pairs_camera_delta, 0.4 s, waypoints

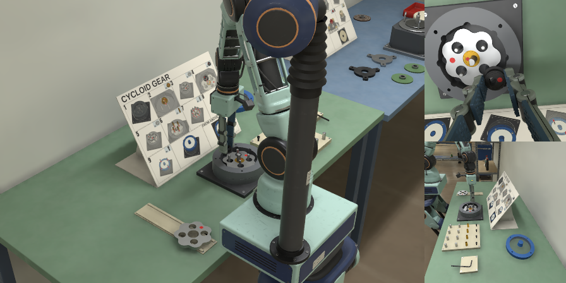R 44 6 1742, 0 84 55, -49 48 -73, 29. Base. Camera 1064, 0 -84 -55

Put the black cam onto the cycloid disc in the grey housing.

position x=+36 y=+9 z=+22 rotation rx=+0.1 ry=+8.7 rz=+5.0 grip=-8 | base forward=+0 left=+0 turn_left=+0.0
